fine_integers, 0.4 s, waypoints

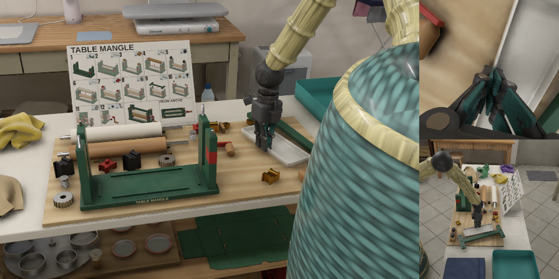R 542 -632 36, 0 0 -100, -45 -89 0, 3. Base. Camera 65 462 706, 46 -74 -49, -84 -54 2
54152,-63201,3634,-30509,7338,67,255,0,0,0

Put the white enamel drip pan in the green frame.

55419,-55290,15322,-31264,2612,31,0,4,0,1
